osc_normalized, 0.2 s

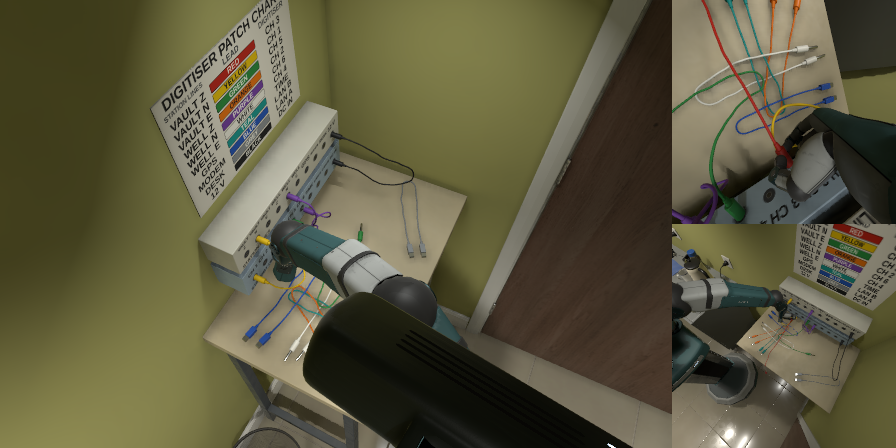R 379 619 976, 68 42 -60, -66 -1 -75, 1, tips 19 34 106, 19 57 108, 6 45 63. Base. Camera -107 192 2004, 49 29 -82, 46 -89 -4

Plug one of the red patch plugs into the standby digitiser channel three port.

[0.000, 0.000, 0.000, 0.000, 0.000, 0.000, 1.00, 0.000, 0.000, 0.000, 0.000, 0.000, 0.000, 0.000, 0.000, 0.000, 0.000, 0.000, 0.000]
